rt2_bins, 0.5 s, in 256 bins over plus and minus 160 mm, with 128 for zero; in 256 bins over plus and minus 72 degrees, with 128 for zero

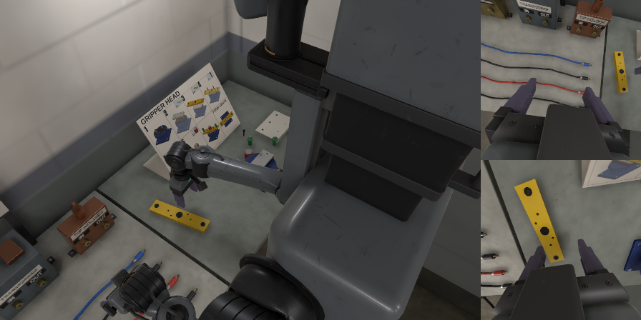R 541 -133 98, 0 -1 -100, 9 -100 1, 66. L 399 237 255, 57 0 -82, 0 -100 0, 94. Base. Camera -24 343 1116, 38 -53 -76, -81 -58 0

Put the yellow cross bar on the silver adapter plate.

0 139 157 105 128 128 138 77 128 128 128 128 128 128 0 128 128 128
